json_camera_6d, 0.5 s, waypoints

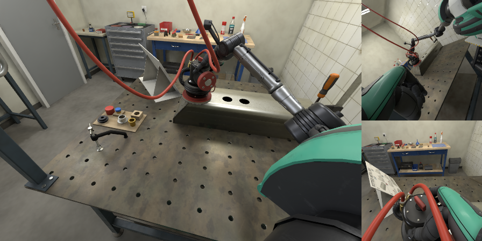R 86 -237 703, -58 40 71, 45 -57 69, 77, tips 19 4 124, 21 96 124, 3 97 125, -13 94 122, -27 88 110. L -450 152 158, 30 53 79, -73 67 -17, 0, tips 21 -44 80, 17 -47 124, 6 -44 75, -10 -40 66, -22 -38 60. Base. Head -32 38. Camera 564, 2 -77 -64
{"right": {"position": [0.086, -0.237, 0.703], "rotation": [-0.678, -0.717, -0.159, 0.445, -0.573, 0.688], "gripper": 0.077, "thumb": [0.019, 0.004, 0.124], "index": [0.021, 0.096, 0.124], "middle": [0.003, 0.097, 0.125], "ring": [-0.013, 0.094, 0.122], "little": [-0.027, 0.088, 0.110]}, "left": {"position": [-0.450, 0.152, 0.158], "rotation": [0.615, 0.525, -0.588, -0.728, 0.665, -0.167], "gripper": 0.000, "thumb": [0.021, -0.044, 0.080], "index": [0.017, -0.047, 0.124], "middle": [0.006, -0.044, 0.075], "ring": [-0.010, -0.040, 0.066], "little": [-0.022, -0.038, 0.060]}, "base": [0.000, 0.000, 0.000], "head": [-0.560, 0.662]}

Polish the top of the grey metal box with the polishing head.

{"right": {"position": [0.087, -0.240, 0.714], "rotation": [-0.677, -0.720, -0.154, 0.438, -0.562, 0.701], "gripper": 0.063, "thumb": [0.020, 0.065, 0.104], "index": [0.021, 0.065, 0.124], "middle": [0.004, 0.072, 0.123], "ring": [-0.012, 0.087, 0.122], "little": [-0.027, 0.088, 0.109]}, "left": {"position": [-0.450, 0.151, 0.159], "rotation": [0.615, 0.525, -0.588, -0.728, 0.665, -0.168], "gripper": 0.000, "thumb": [0.021, -0.044, 0.080], "index": [0.017, -0.048, 0.125], "middle": [0.006, -0.044, 0.074], "ring": [-0.010, -0.040, 0.066], "little": [-0.022, -0.039, 0.060]}, "base": [0.000, 0.000, 0.000], "head": [-0.559, 0.662]}
